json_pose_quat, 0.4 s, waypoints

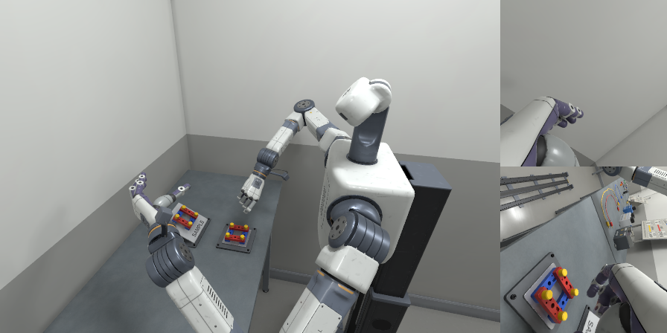R 414 -147 120, 47 4 -88, -9 100 0, 29, tips 16 17 107, 16 77 107, 7 43 74, -10 40 66, -21 39 60. L 543 188 426, 3 -99 13, -99 -5 -14, 96, tips 15 12 123, 21 -106 124, 4 -106 125, -13 -107 122, -28 -104 102. Camera 204 693 784, 19 -86 -48, -97 -22 0
{"right": {"position": [0.414, -0.147, 0.120], "rotation": [0.242, -0.043, 0.969, 0.011], "gripper": 0.029, "thumb": [0.016, 0.017, 0.107], "index": [0.016, 0.077, 0.107], "middle": [0.007, 0.043, 0.074], "ring": [-0.010, 0.040, 0.066], "little": [-0.021, 0.039, 0.060]}, "left": {"position": [0.543, 0.188, 0.426], "rotation": [0.481, 0.441, -0.492, 0.576], "gripper": 0.096, "thumb": [0.015, 0.012, 0.123], "index": [0.021, -0.106, 0.124], "middle": [0.004, -0.106, 0.125], "ring": [-0.013, -0.107, 0.122], "little": [-0.028, -0.104, 0.102]}}

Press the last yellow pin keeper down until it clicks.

{"done": true}
